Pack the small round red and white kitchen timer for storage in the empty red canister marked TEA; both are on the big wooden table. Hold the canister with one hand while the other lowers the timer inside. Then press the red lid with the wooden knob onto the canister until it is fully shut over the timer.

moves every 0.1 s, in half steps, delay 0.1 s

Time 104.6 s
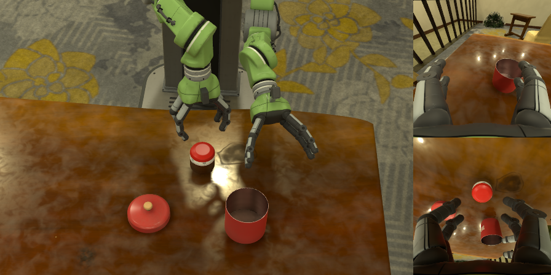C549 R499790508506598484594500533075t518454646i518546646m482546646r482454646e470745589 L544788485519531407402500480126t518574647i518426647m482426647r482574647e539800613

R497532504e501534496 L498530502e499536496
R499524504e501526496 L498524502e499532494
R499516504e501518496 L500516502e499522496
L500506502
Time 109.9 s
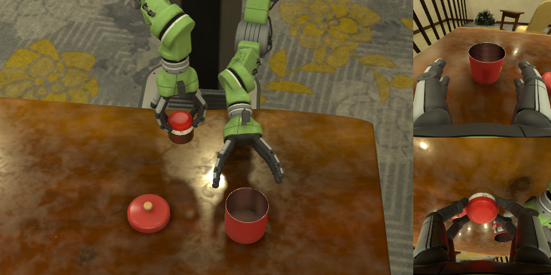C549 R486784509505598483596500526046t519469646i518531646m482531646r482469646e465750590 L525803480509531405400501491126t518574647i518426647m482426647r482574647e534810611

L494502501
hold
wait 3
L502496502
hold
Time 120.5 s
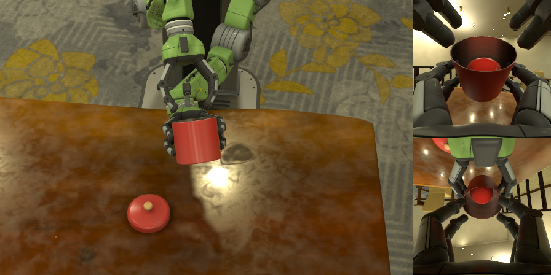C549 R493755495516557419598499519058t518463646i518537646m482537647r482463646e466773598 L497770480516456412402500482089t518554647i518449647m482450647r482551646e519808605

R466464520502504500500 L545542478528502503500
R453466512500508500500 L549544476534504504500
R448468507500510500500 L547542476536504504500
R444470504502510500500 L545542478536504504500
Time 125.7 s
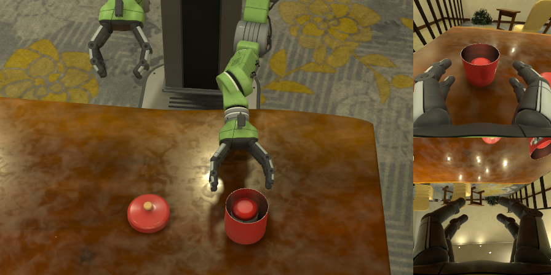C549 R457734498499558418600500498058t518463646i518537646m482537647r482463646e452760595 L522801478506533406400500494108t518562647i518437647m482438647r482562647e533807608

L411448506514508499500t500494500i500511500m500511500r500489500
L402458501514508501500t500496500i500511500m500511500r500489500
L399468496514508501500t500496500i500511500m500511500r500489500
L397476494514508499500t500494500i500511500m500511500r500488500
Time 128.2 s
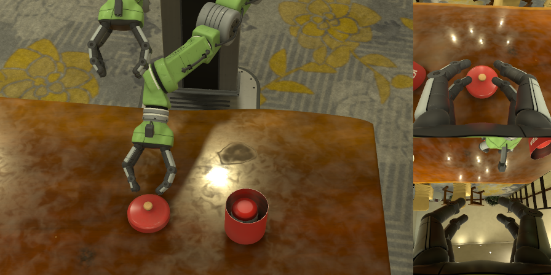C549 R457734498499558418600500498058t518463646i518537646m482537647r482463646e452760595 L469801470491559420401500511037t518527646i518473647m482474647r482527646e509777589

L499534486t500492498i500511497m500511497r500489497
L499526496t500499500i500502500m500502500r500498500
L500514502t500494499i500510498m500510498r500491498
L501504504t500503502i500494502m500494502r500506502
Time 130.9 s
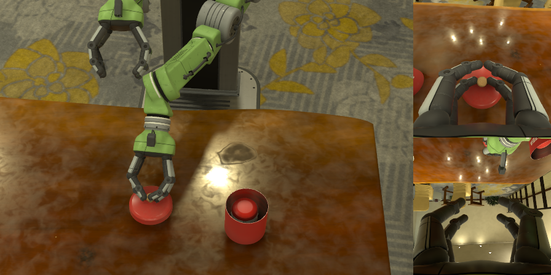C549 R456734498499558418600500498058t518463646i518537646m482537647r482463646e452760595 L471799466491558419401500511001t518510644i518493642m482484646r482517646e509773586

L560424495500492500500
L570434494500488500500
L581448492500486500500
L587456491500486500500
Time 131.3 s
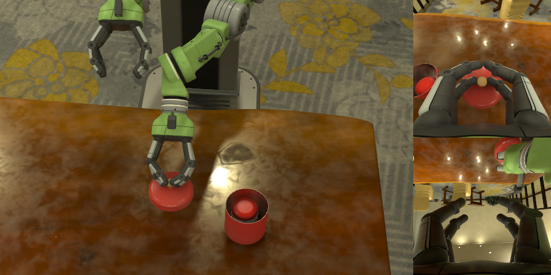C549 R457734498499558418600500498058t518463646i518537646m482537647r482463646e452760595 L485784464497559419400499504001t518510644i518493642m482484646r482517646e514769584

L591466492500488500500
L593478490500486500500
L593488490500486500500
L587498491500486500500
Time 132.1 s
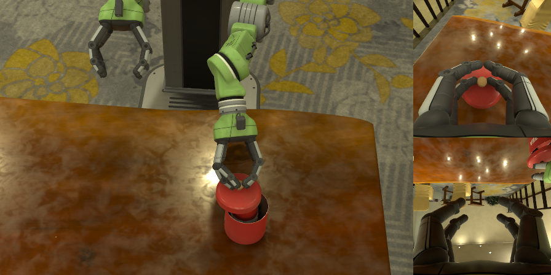C549 R457734498499558418600500498058t518463646i518537646m482537647r482463646e452760595 L522781459512559420401500485001t518510644i518493642m482484646r482517646e528769581

L518524501
L508514501
L502504502
hold
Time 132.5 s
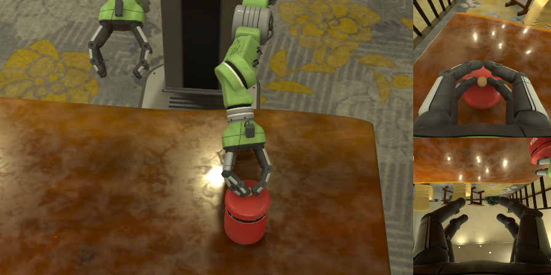C549 R457734498499558418600500498058t518463646i518537646m482537647r482463646e452760595 L526785459513559420401500483001t518510644i518493642m482484646r482517646e530772581

L499498504
hold
hold
hold
L499498504
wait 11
L498498500
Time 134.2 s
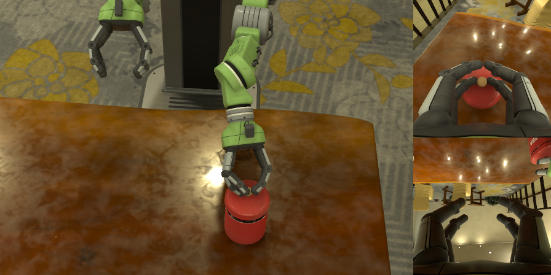C549 R457734498499558418600500498058t518463646i518537646m482537647r482463646e452760595 L525785459513559420401500483001t518510644i518493642m482484646r482517646e530772582

L498500500
L498504500
L500508502
L500508502
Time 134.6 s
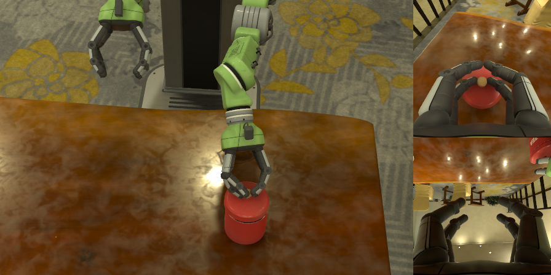C549 R457734498499558418600500498058t518463646i518537646m482537647r482463646e452760595 L525786458513559420401500483001t518510644i518493642m482484646r482517646e530772581

L502508502
L501508504
L499510504
L500508502
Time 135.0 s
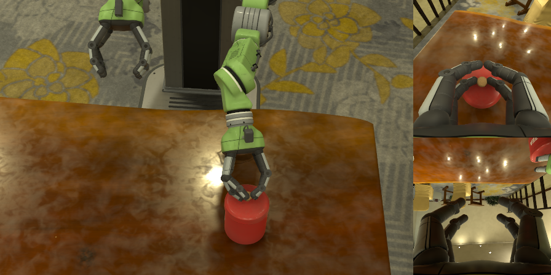C549 R457734498499558418600500498058t518463646i518537646m482537647r482463646e452760595 L525789458513559420401500483001t518510644i518493642m482484646r482517646e530773582

L500510502
L499510504
L499510504
L499510504
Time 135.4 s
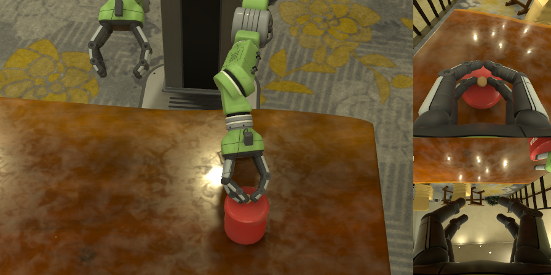C549 R457734498499558418600500498058t518463646i518537646m482537647r482463646e452760595 L525791458513558420401500483001t518510644i518493642m482484646r482517646e530774582

L499514504
L499518504
L499520504
L499522504
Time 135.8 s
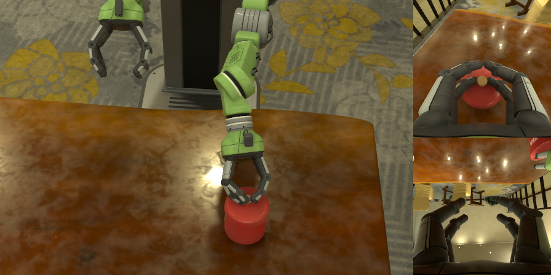C549 R457734498499558418600500498058t518463646i518537646m482537647r482463646e452760595 L525792458513558420401500483001t518510644i518493642m482484646r482517645e530775582

L499526504
L500500500500500500500
L500500502502500500500
hold
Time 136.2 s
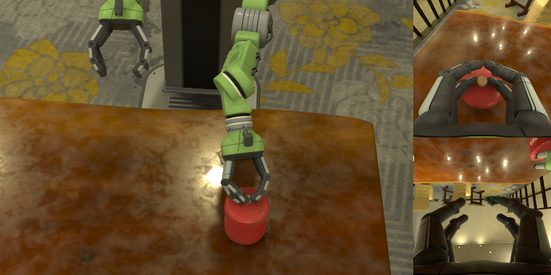C549 R457734498499558418600500498058t518463646i518537646m482537647r482463646e452760595 L525792458514557419401500484001t518510644i518493642m482485646r482516645e530775582

L499500504
hold
hold
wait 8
L499500506502498502500t500502501i500497501m500507498r500493498
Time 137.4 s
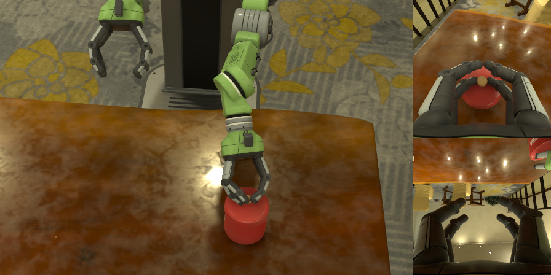C549 R457734498499558418600500498058t518463646i518537646m482537647r482463646e452760595 L525792458514558420401500484001t518510644i518493642m482484646r482516645e530775582

Lt500510502i500488503m500498500r500502500
L499500504502500500500t500518503i500479504m500488501r500511501
Lt500518502i500479503m500486501r500514501
Lm500484501r500513501
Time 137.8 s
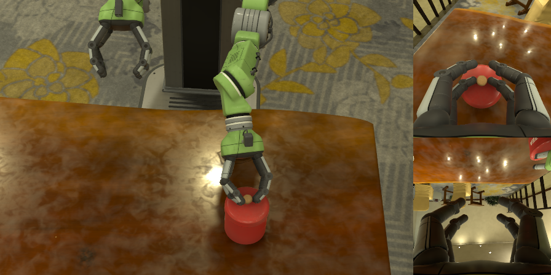C549 R457734498499558418600500498058t518463646i518537646m482537647r482463646e452760595 L525792458513559420401500483027t518522646i518480646m482481646r482521646e530775582

Lm500486500r500507500
L502500502m500488500
Lm500497500
Lm500503500
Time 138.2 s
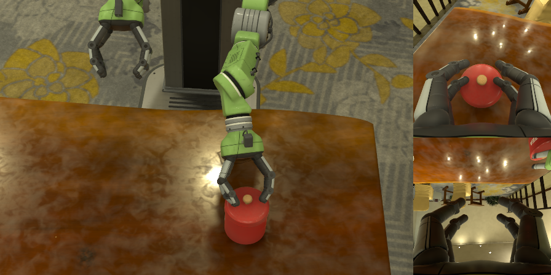C549 R457734498499558418600500498058t518463646i518537646m482537647r482463646e452760595 L525792458514559420401500483045t518530647i518470646m482465646r482531646e530775582

L499494504
hold
hold
L501488504
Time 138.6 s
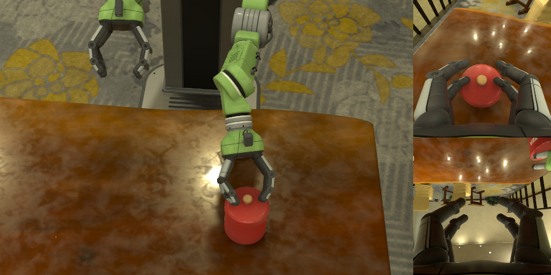C549 R457734498499558418600500498058t518463646i518537646m482537647r482463646e452760595 L525792459514559420401500483045t518530647i518470646m482469646r482531646e530775582

L501474504
L502456513
L501440527
L503434539
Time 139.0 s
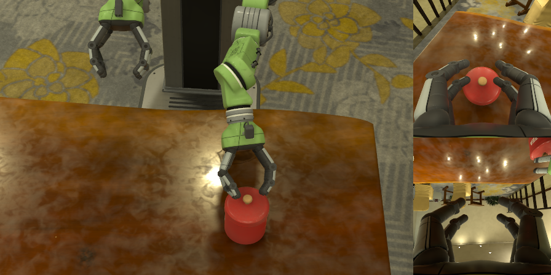C549 R457734498499558418600500498058t518463646i518537646m482537647r482463646e452760595 L526785460514559420401500483045t518530647i518470646m482469646r482531646e530773582

L504436545
L505444541
L502454533
L502470523
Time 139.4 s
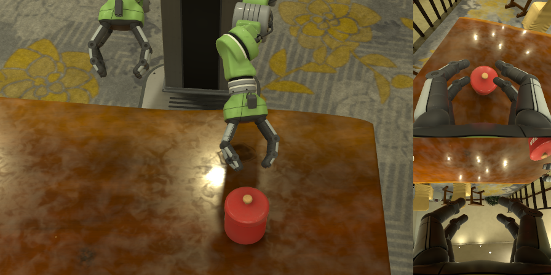C549 R457734498499558418600500498058t518463646i518537646m482537647r482463646e452760595 L526772469513558420401500483045t518530647i518470646m482469646r482531646e530773585

L500488510
hold
L500498502
hold
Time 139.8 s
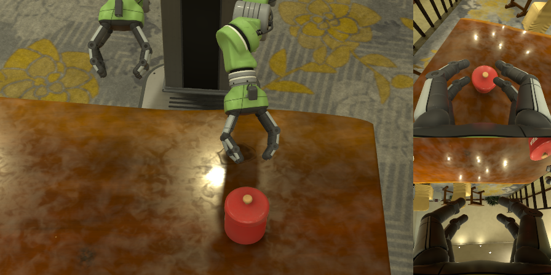C549 R457734498499558418600500498058t518463646i518537646m482537647r482463646e452760595 L526769471513559420401500483045t518530647i518470646m482469646r482531646e530772586

hold
hold
hold
hold
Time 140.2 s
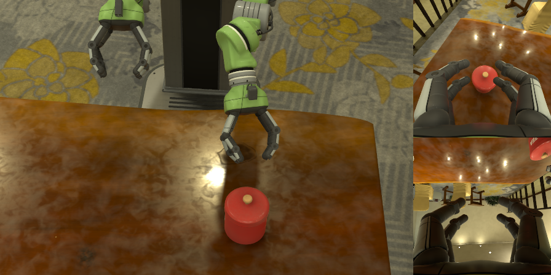C549 R457734498499558418600500498058t518463646i518537646m482537647r482463646e452760595 L526769471514559420401500483045t518530647i518470646m482469646r482531646e530772586

hold
hold
hold
hold
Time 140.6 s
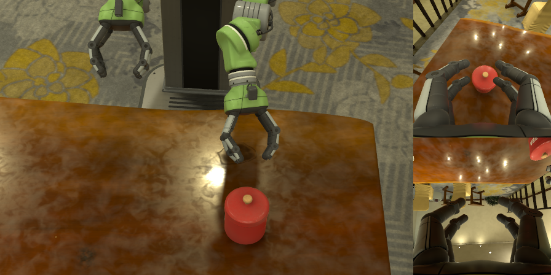C549 R457734498499558418600500498058t518463646i518537646m482537647r482463646e452760595 L526769471514559420401500483045t518530647i518470646m482469646r482531646e530772586

done
